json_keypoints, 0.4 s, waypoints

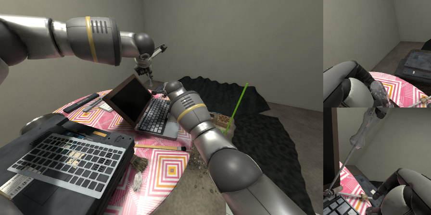R 915 238 62, 33 28 -90, 85 34 41, 7, tips 13 25 105, 13 53 106, 6 37 62, -8 34 55, -18 33 50. L 865 303 179, 36 -13 -92, -49 -87 -7, 7, tips 13 -25 104, 13 -51 105, 5 -38 52, -9 -36 47, -18 -35 43. Camera 412 35 387, 72 32 -61, 40 -91 0
{"right": {"points": [876.2, 204.2, 170.8, 903.7, 233.0, 56.8, 926.8, 242.1, 67.9], "thumb": [12.7, 25.2, 104.6], "index": [12.9, 53.1, 105.7], "middle": [5.6, 36.8, 61.9], "ring": [-8.4, 34.2, 55.2], "little": [-18.1, 33.1, 50.2]}, "left": {"points": [821.4, 317.7, 289.5, 858.4, 290.8, 177.8, 871.6, 314.3, 179.7], "thumb": [13.3, -24.9, 103.7], "index": [13.3, -50.8, 105.5], "middle": [5.5, -38.3, 52.2], "ring": [-8.7, -36.1, 47.2], "little": [-18.3, -34.7, 42.9]}}

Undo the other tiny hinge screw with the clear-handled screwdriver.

{"right": {"points": [878.1, 204.7, 171.2, 904.9, 232.9, 56.9, 927.7, 242.3, 67.8], "thumb": [13.0, 25.8, 104.2], "index": [12.6, 53.7, 105.7], "middle": [5.6, 36.7, 61.0], "little": [-17.9, 33.2, 50.2]}, "left": {"points": [828.5, 329.0, 285.9, 858.1, 296.3, 173.8, 872.6, 309.9, 175.5], "thumb": [13.8, -44.8, 96.3], "index": [16.9, -29.8, 96.4], "middle": [5.4, -38.3, 52.3], "ring": [-8.0, -34.7, 47.3], "little": [-17.8, -34.0, 43.8]}}
